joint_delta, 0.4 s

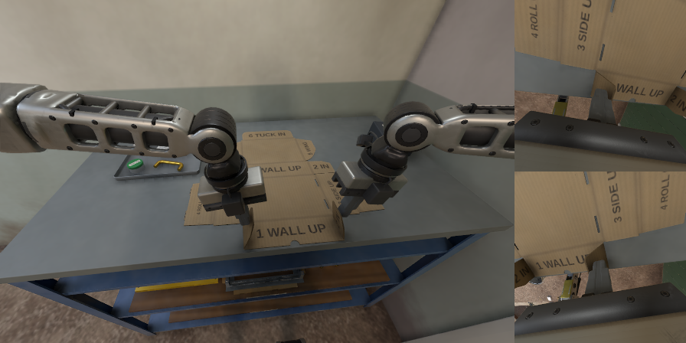R joints 110 66 -116 125 98 -72 56, 352 -225 63, 0 16 -99, 0 -99 -16, 0. L joints 99 21 -101 112 95 -71 90, 353 -3 64, 0 -16 -99, 0 -99 16, 0. Torso joints 368. Base. Camera 123 -8 407, 74 -7 -67, -10 -100 0

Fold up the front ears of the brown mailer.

R438466468491465617515501 L432472479473427579515500 B500500500
